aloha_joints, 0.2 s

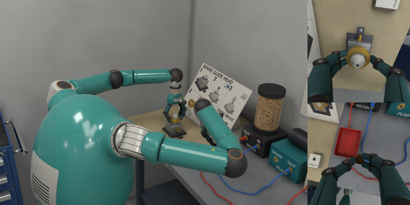R joints 57 75 -36 128 68 -90 154, 450 -269 992, 42 -2 -91, -4 -100 1, 11, tips 0 -15 145, 12 14 146, -12 13 146. L joints 88 30 -61 66 79 -96 38, 561 65 944, 1 0 -100, -97 23 -1, 48, tips 0 33 145, 12 -32 146, -12 -32 147. Torso joints 478. Base. Camera -679 -1024 1868, 63 63 -45, 71 -70 1
[1.536, 0.522, -1.058, 1.148, 1.374, -1.671, 0.667, 0.38, 0.000, 0.033, 0.145, 0.012, -0.032, 0.146, -0.012, -0.032, 0.147, 0.997, 1.303, -0.636, 2.240, 1.179, -1.571, 2.689, 0.09, 0.000, -0.015, 0.145, 0.012, 0.014, 0.146, -0.012, 0.013, 0.146, 0.478, 0.000, 0.000, 0.000]

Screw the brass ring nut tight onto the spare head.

[1.549, 0.523, -1.081, 1.144, 1.389, -1.659, 0.199, 0.26, 0.000, 0.017, 0.141, 0.012, -0.020, 0.144, -0.012, -0.019, 0.144, 0.997, 1.305, -0.635, 2.241, 1.179, -1.570, 2.689, 0.00, 0.000, 0.002, 0.138, 0.012, -0.003, 0.138, -0.012, 0.002, 0.142, 0.478, 0.000, 0.000, 0.000]
